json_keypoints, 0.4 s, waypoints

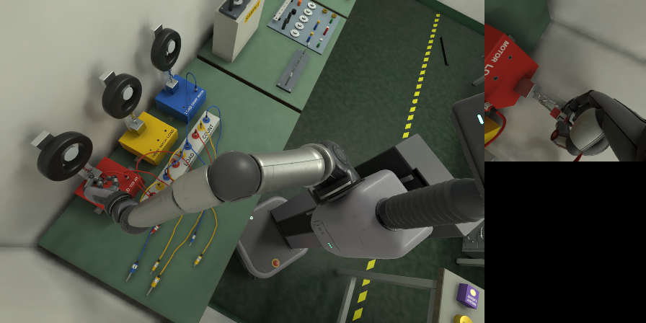R 578 -435 211, -24 -86 -44, 96 -28 2, 5, tips 16 26 90, 15 49 92, 6 38 53, -9 36 47. Base. Camera 428 -128 891, -31 -24 -92, -86 48 17
{"arm": {"points": [606.7, -331.2, 263.3, 565.6, -431.5, 210.2, 589.6, -438.5, 210.8], "thumb": [15.6, 25.8, 90.2], "index": [15.4, 49.0, 91.7], "middle": [5.7, 37.8, 53.3], "ring": [-8.7, 36.1, 47.3]}, "base": [0.0, 0.0, 0.000]}

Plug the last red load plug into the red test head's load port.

{"arm": {"points": [607.4, -333.7, 248.9, 568.8, -434.9, 196.3, 588.0, -440.5, 196.8], "thumb": [15.7, 30.2, 88.5], "index": [16.2, 44.6, 89.5], "middle": [5.7, 37.8, 53.8], "ring": [-8.7, 35.3, 48.1]}, "base": [-0.1, 0.0, 0.000]}
